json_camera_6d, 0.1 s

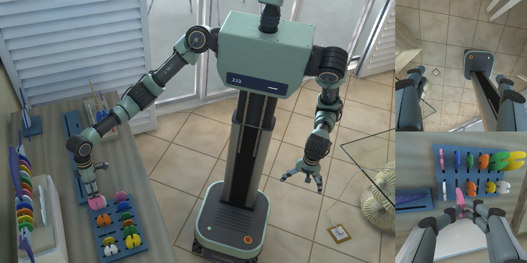R -416 246 1416, 5 82 57, 41 50 -76, 0, tips 0 -6 144, 12 12 147, -12 11 147. L 416 210 1423, -3 70 72, -95 -24 19, 126, tips 0 75 145, 12 -74 147, -12 -74 147. Base. Camera 1375, 3 -70 -72
{"right": {"position": [-0.416, 0.246, 1.416], "rotation": [0.912, -0.270, 0.308, 0.406, 0.502, -0.763], "gripper": 0.000, "thumb": [0.000, -0.006, 0.144], "index": [0.012, 0.012, 0.147], "middle": [-0.012, 0.011, 0.147]}, "left": {"position": [0.416, 0.210, 1.423], "rotation": [-0.302, 0.679, -0.669, -0.953, -0.235, 0.192], "gripper": 0.126, "thumb": [0.000, 0.075, 0.145], "index": [0.012, -0.074, 0.147], "middle": [-0.012, -0.074, 0.147]}, "base": [0.000, 0.000, 0.000]}

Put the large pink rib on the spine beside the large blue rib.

{"right": {"position": [-0.437, 0.200, 1.391], "rotation": [0.865, -0.346, 0.363, 0.495, 0.475, -0.728], "gripper": 0.000, "thumb": [0.000, 0.002, 0.140], "index": [0.012, 0.000, 0.142], "middle": [-0.012, 0.002, 0.143]}, "left": {"position": [0.416, 0.211, 1.423], "rotation": [-0.302, 0.679, -0.670, -0.953, -0.235, 0.192], "gripper": 0.126, "thumb": [0.000, 0.075, 0.145], "index": [0.012, -0.074, 0.147], "middle": [-0.012, -0.074, 0.147]}, "base": [0.000, 0.000, 0.000]}
